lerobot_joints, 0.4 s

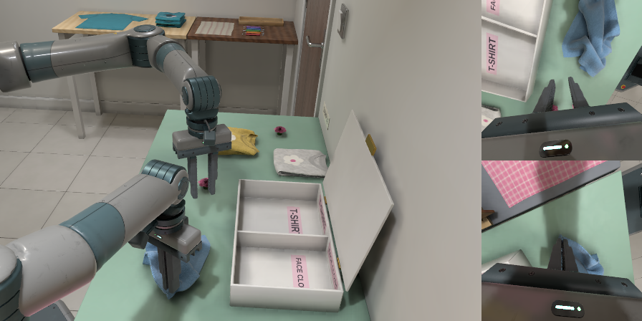R joints 93 29 -100 100 -89 81 11, 608 -119 37, 0 0 -100, -86 51 0, 4. L joints 95 28 -94 91 95 -88 -1, 648 123 102, 0 0 -100, -90 -43 0, 34. Torso joints 599. Base. Camera 747 -707 723, -1 84 -54, 100 3 4
{"right_j1.pos": 93.0, "right_j2.pos": 29.3, "right_j3.pos": -99.8, "right_j4.pos": 99.6, "right_j5.pos": -88.9, "right_j6.pos": 81.2, "right_j7.pos": 10.9, "right_grip.pos": 3, "left_j1.pos": 95.3, "left_j2.pos": 27.7, "left_j3.pos": -93.7, "left_j4.pos": 91.3, "left_j5.pos": 94.5, "left_j6.pos": -88.5, "left_j7.pos": -1.0, "left_grip.pos": 27, "t1.pos": 598.8, "forward.pos": 0.0, "left.pos": 0.0, "turn_left.pos": 0.0}

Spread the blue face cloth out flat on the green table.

{"right_j1.pos": 92.8, "right_j2.pos": 31.0, "right_j3.pos": -99.3, "right_j4.pos": 96.7, "right_j5.pos": -88.5, "right_j6.pos": 81.8, "right_j7.pos": -12.0, "right_grip.pos": 0, "left_j1.pos": 95.3, "left_j2.pos": 27.7, "left_j3.pos": -93.7, "left_j4.pos": 91.3, "left_j5.pos": 94.5, "left_j6.pos": -88.5, "left_j7.pos": -1.0, "left_grip.pos": 27, "t1.pos": 598.8, "forward.pos": 0.0, "left.pos": 0.2, "turn_left.pos": 0.0}
